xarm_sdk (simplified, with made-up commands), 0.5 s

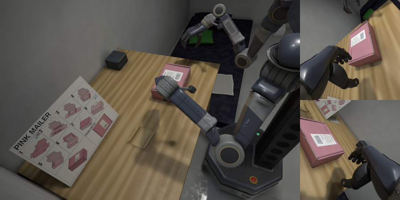R 485 -214 937, 21 15 -97, 79 55 26, 60, tips 15 9 124, 21 84 125, 4 84 125, -13 85 121, -27 87 109. L 494 192 942, 24 -8 -97, -32 93 -16, 59, tips 15 -9 124, 21 -84 126, 4 -84 125, -12 -85 121, -27 -87 109. Base. Camera 230 743 1613, 36 -55 -76, -91 -40 -14
right.set_servo_cartesian([485.4, -213.8, 936.5, 164.9, -0.2, 125.1])
right.set_gripper_position(530)
right.move_thumb(15.2, 9.2, 123.9)
right.move_index(21.4, 83.8, 125.0)
right.move_middle(4.1, 84.4, 125.1)
right.move_ring(-12.7, 85.0, 121.3)
right.move_little(-27.3, 87.1, 108.8)
left.set_servo_cartesian([493.8, 191.5, 942.4, -170.9, 11.5, -159.1])
left.set_gripper_position(526)
left.move_thumb(14.8, -9.4, 124.4)
left.move_index(21.1, -83.9, 125.5)
left.move_middle(4.4, -83.7, 125.2)
left.move_ring(-12.3, -84.5, 121.5)
left.move_little(-27.1, -87.2, 109.5)
base.move(0.0, 0.0, 0.0)

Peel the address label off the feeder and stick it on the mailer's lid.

finish()
